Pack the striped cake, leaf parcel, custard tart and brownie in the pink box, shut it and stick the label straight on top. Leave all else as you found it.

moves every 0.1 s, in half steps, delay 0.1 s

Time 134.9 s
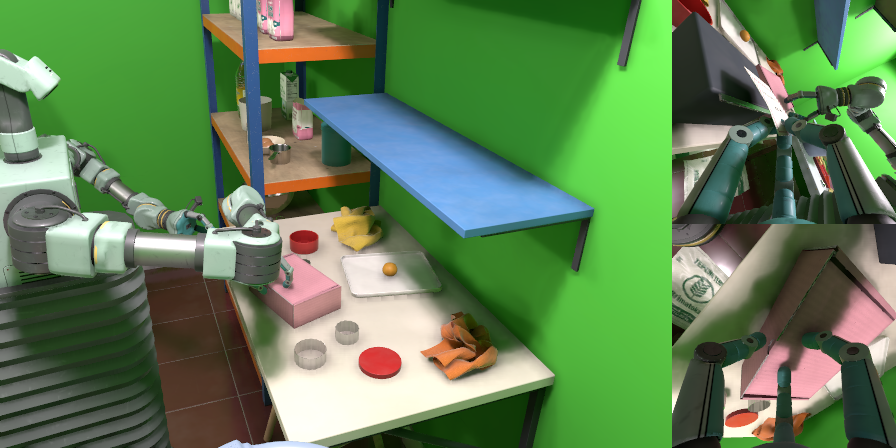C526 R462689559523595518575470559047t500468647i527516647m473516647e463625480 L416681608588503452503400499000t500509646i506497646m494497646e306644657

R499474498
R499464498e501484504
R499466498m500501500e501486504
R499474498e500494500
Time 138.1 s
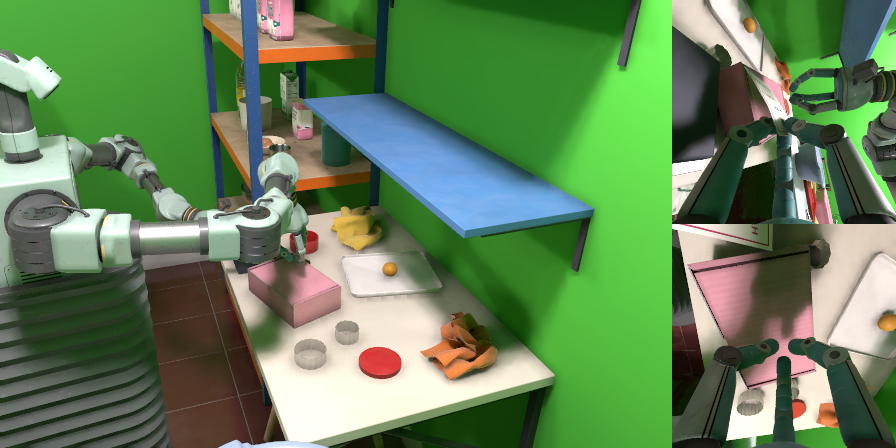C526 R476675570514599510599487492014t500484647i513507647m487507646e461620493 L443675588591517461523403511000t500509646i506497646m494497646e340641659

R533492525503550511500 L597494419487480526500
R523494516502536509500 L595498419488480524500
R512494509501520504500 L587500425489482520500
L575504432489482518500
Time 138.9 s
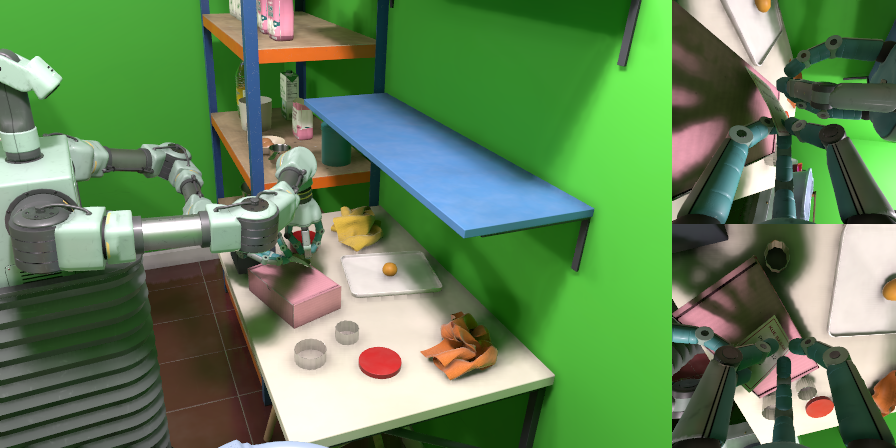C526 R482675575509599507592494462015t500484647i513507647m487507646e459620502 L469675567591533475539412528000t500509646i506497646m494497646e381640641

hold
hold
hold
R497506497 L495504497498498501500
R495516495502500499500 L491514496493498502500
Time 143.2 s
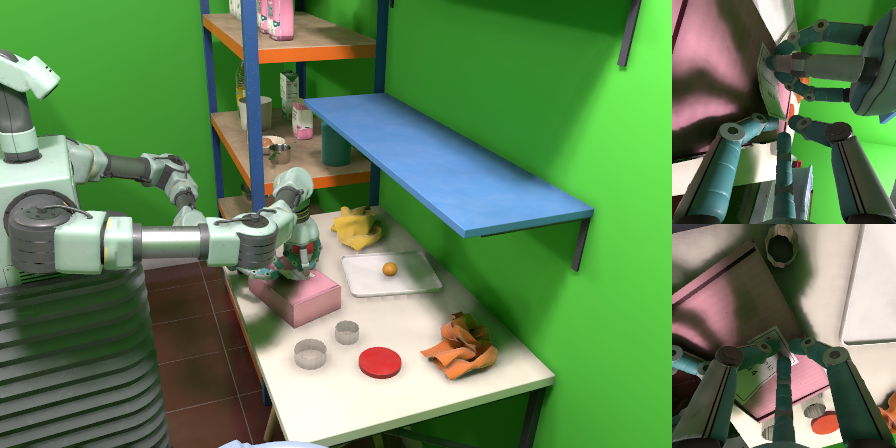C526 R481687574511599509592493462014t500486646i513507647m487507646e458628500 L462682561591534475541415533014t500515647i513492647m487493646e381648639

Rt500488503 L483494487
L484494490
R497514497500500500500 L490496491
hold
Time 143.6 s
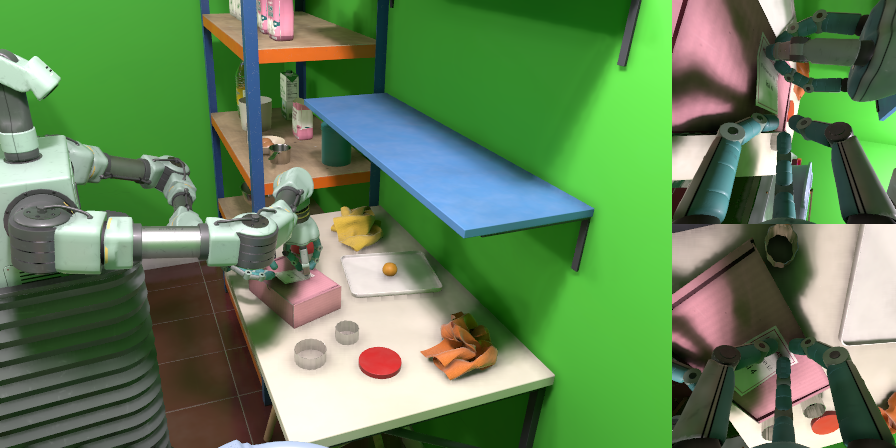C526 R481687574511599509592493462015t500483646i513507647m486507646e458628500 L460681560591534475541415533014t500515647i513492647m487493646e380649638

Rt500491504
Rt500499501i497498498m501500500 L498498500
Rt500505498i493496496m507497497
Rt500505498
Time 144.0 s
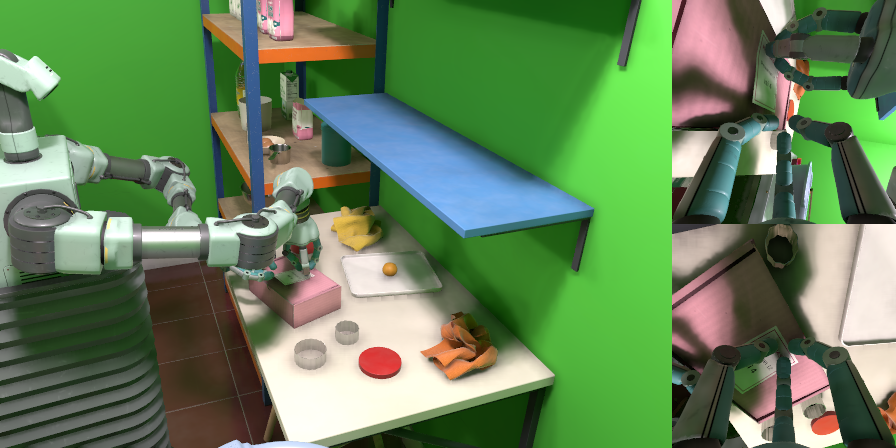C526 R481687574511599509592493462014t500484646i512507646m487508646e458628500 L459681559591534475541415533014t500515647i513492647m487493646e381650638

hold
R501506494t500502500i498499499m503498498 L498498500
R501498494t500496503i506504503m495503502 L489496510500496500500
R498486491t500494504m494503503 L476492523500494500500t500504500i504498500m496498500
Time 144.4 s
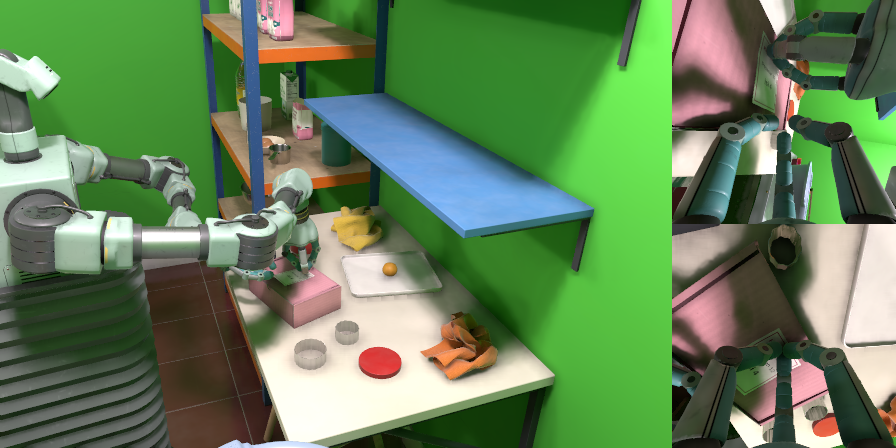C526 R480687574510599509593494463003t500489644i507504643m492504644e458629500 L459681560591534475541415533014t500515647i513492647m487493646e380650638

R484480482t500494504e504500483 L456486545500490500500t500513500i511494500m489494500
R468480473t500495503 L443480562500486500500m489494500
R462494472t500499501 L444470575500484500500e440480549
R469510476t500501499 L455462580500484500500e442468549
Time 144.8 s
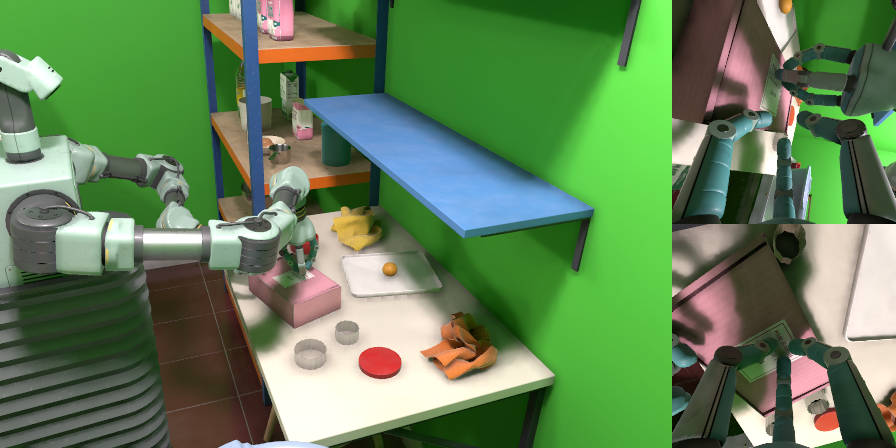C526 R478685571511599509592493462016t500482648i513508646m487507646e459628498 L452679568592534481539415536036t500526647i522487647m478487646e374650643

R481522485t500502498 L469462573500488498500e450460543
R492524492 L479470559500490500500e458466535
L490480532e475482518
R500498498500500500500 L506504485500502500500e510508492
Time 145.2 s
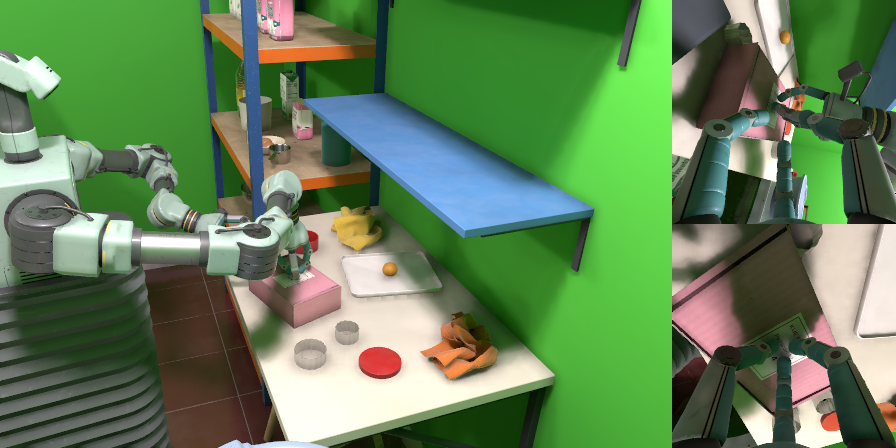C526 R475687569511599509592493462014t500485646i513508646m487508646e460630494 L446674580593534488536415538039t500528647i524486647m476486646e365644650

Rt500499501 Le520512486
Rt500499502
L500500494
Rt500499501m499501501
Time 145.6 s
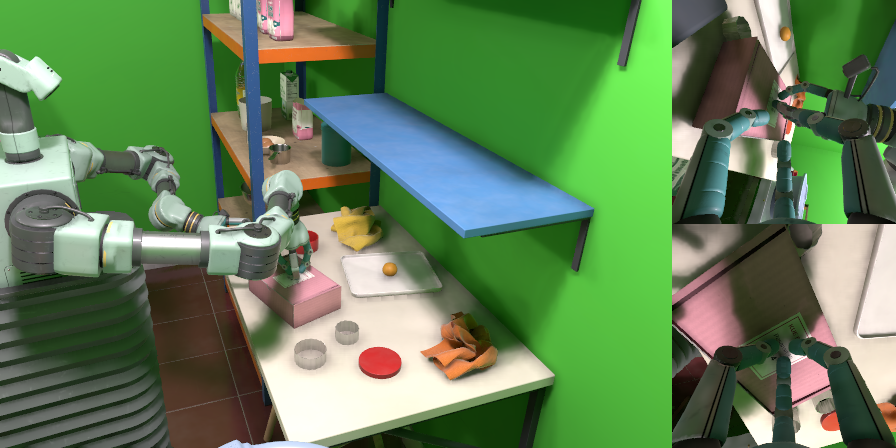C526 R475687569511599509592493462014t500485646i513508646m487507646e460630494 L448675578593534486537415538039t500528647i524486647m476486646e366645649

R498502500
R498508500
R499512498t500498501
R499516498 L500498498
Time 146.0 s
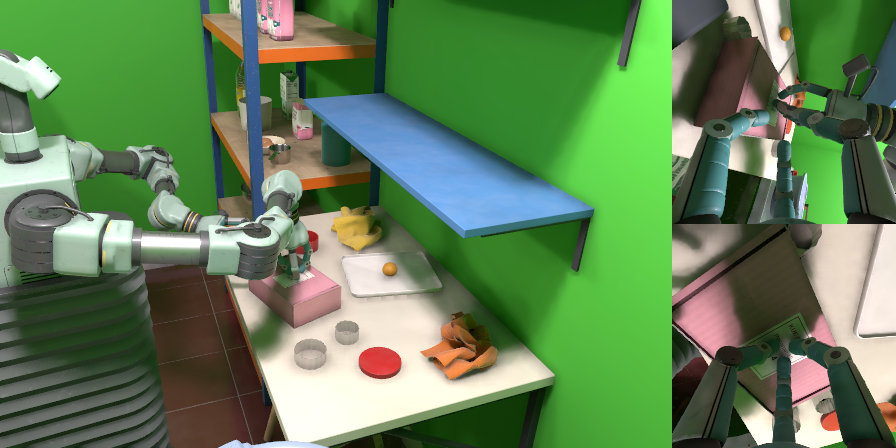C526 R475687569511599509592493462014t500486646i513508646m486508647e460630494 L447675578593534486537415538039t500528647i524486647m476486646e366645649

hold
R499514498t500497501
R495506497
R490492491m500499500
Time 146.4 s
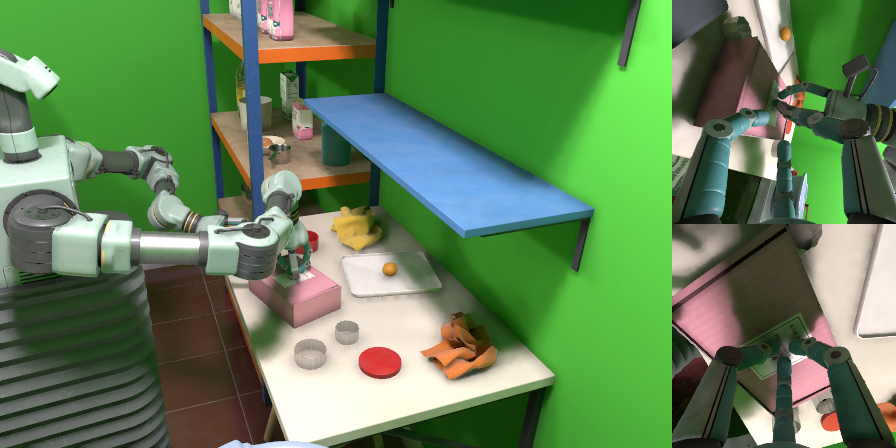C526 R475687569511599509592493462014t500486646i513508646m487508646e460630494 L447675578593534486537415538039t500528647i524486647m476486646e366645649

R481484485t500496502
R469486474
R464496470t500499500
R471514476t500502499
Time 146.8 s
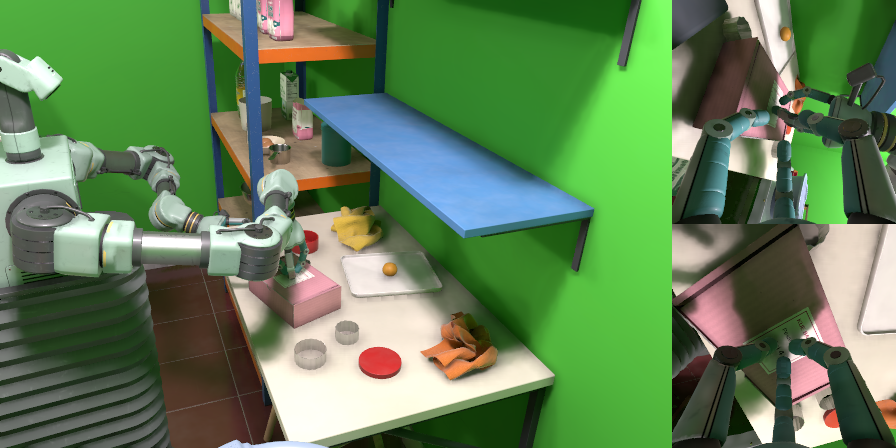C526 R472686567511599509592493462016t500482648i513508646m487507646e460629492 L448675578593534486537415538039t500528647i524486647m476486646e366645649

R484524488
R495522495
R499518496
Rm500500501
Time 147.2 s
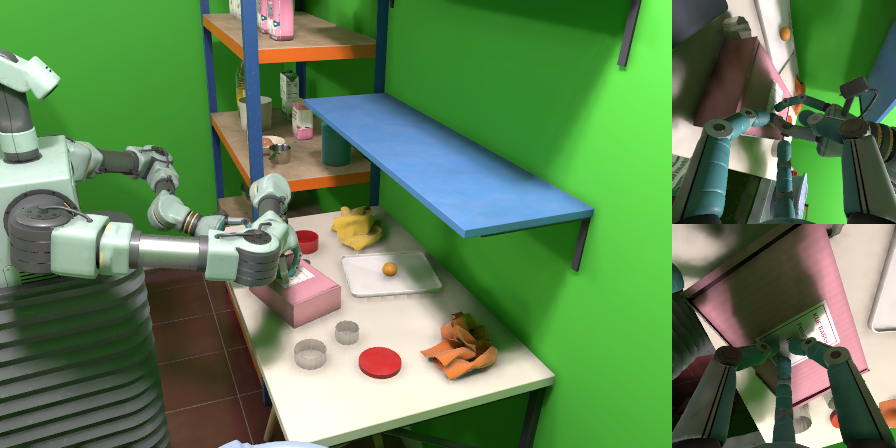C526 R469687565511599510592493462013t500486646i513508646m487508646e461631489 L447675578593534486537415538039t500528647i524486647m476486646e366645649

Rm499500501
hold
Rt500498501
Rt500497502
Rm498501502
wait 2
R501510494t500496502 L500494502
R501502494m497501502 L500490508
R502484492 L501482521
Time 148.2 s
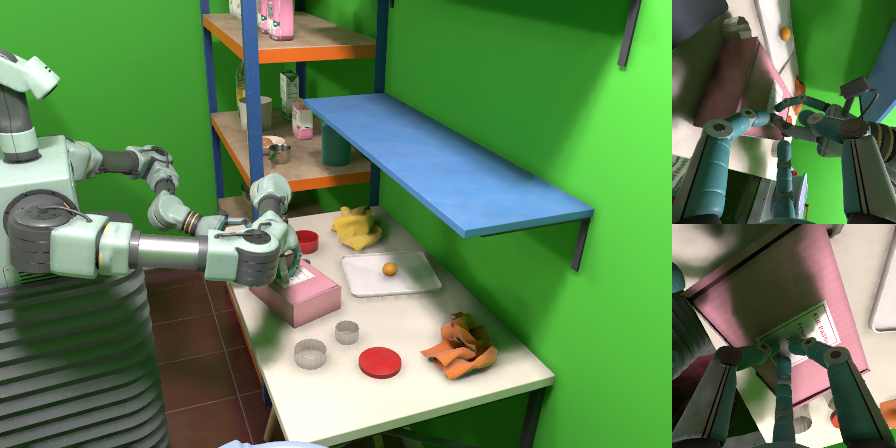C526 R469687565511599509592493462013t500486646i513508646m488507646e461631489 L447675578593534486537415538039t500528647i524486647m476486646e366645649

R503464486t500492502i504502500m493504502 L500476531
R510444468t500483501i512506501m485509501e509470473 L501470537
R517432447t500484499i515508500m486509499e511464455 L499466543
R529430419t500491499m491506499e512464427 L499464543
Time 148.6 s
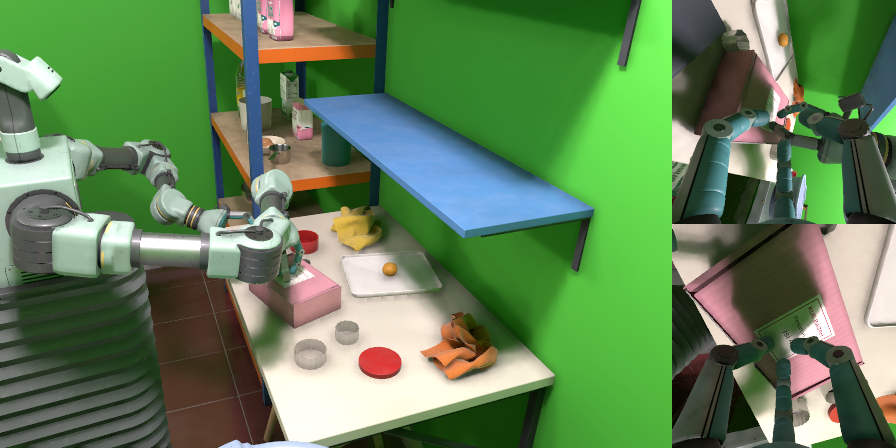C526 R470683563511599509592493462028t500476648i517510646m481511648e461628488 L448672582593534486537415538039t500528647i524486647m476486646e363641653

R537432400 L501466544
R543434387i503502500 L501472537
R543436387 L501478529
R534444403 L500484516
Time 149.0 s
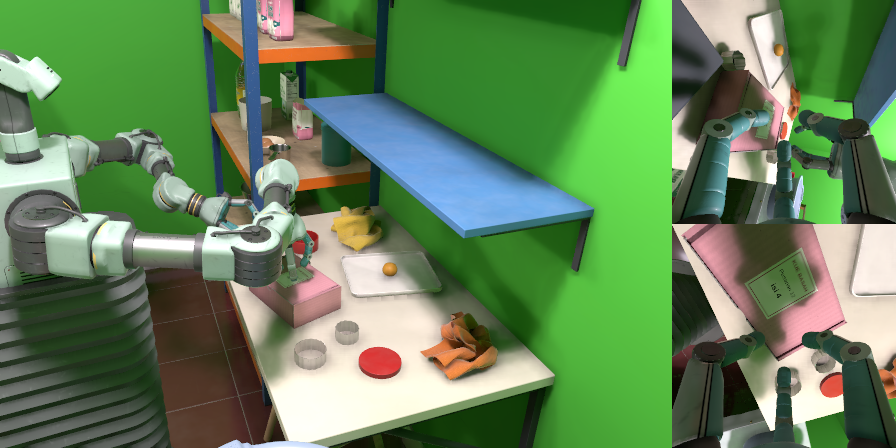C526 R475672548511599509592493462050t500467647i528516646m472516647e463621473 L448667590593534486537415538039t500528647i524486647m476486646e357634657

R527456424
R516472452
R508486475
hold
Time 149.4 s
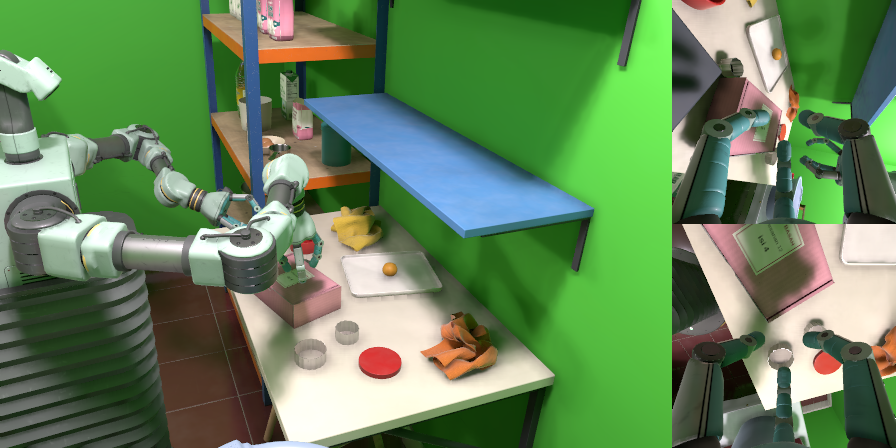C526 R481664534511599509592493462050t500467647i529516646m472517647e462615460 L449665592593534486537415538039t500528647i524486647m476486646e355632658

L498498500
hold
hold
hold
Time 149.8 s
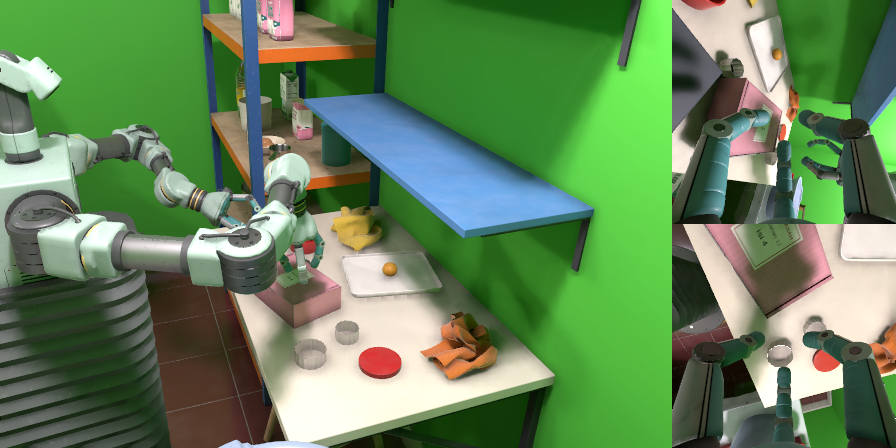C526 R481663533511599509592493462050t500467647i529516646m472517647e462615459 L449665593593534486537415538039t500528647i524486647m476486646e355632658

hold
hold
hold
hold
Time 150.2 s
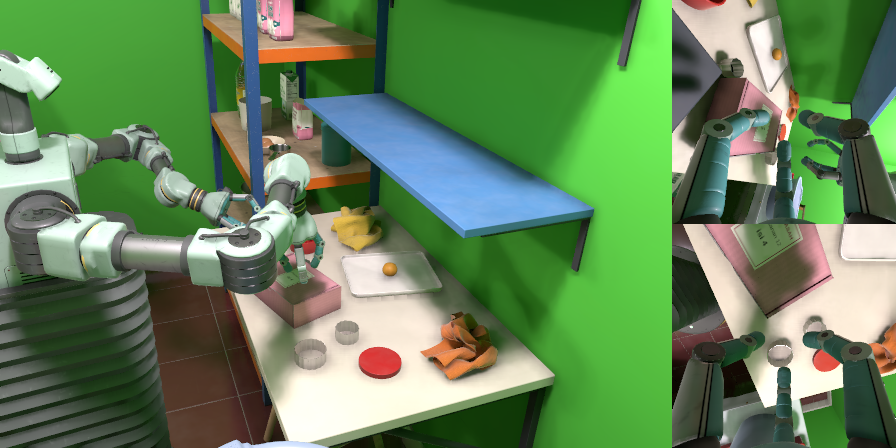C526 R481663533511599509592493462050t500467647i529516646m472517647e462615459 L449665593593534486537415538039t500528647i524486647m476486646e355632658

hold
hold
hold
hold
R499496498
done
